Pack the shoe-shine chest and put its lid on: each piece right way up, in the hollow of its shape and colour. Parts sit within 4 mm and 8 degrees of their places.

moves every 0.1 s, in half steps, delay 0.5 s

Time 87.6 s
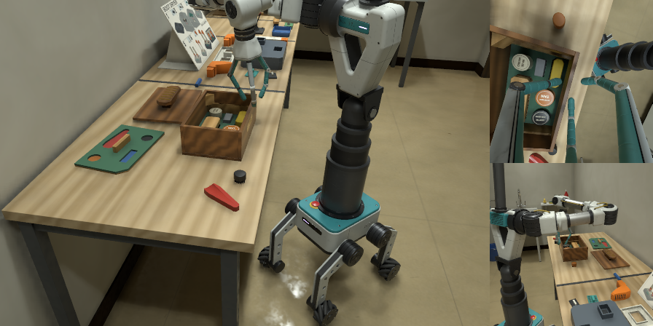C534 R509630537514598513591492460047t500470699i526515699m474515699e466566613

hold
hold
hold
R502500499
R504504499
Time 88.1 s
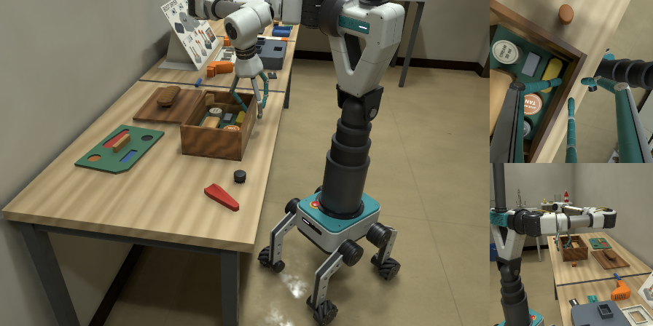C534 R511641539518596519596487477047t500470699i526515699m474515699e466572610

R506508498
R506510498
R506512498
R504512499
R502510499
R500508500
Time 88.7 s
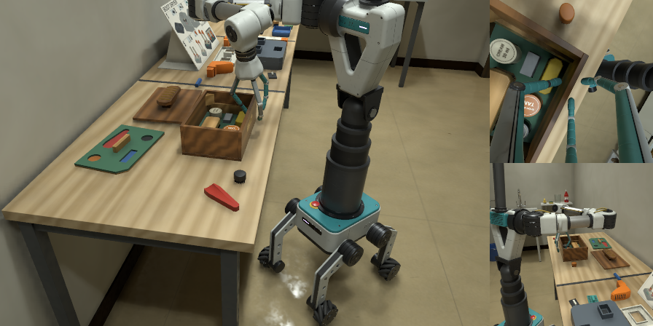C534 R512642539518596519596487477047t500470699i526515699m474515699e466574610

R498504501
R496502501t500499501
R496500501t500498501
Rt500497501
Rt500496501
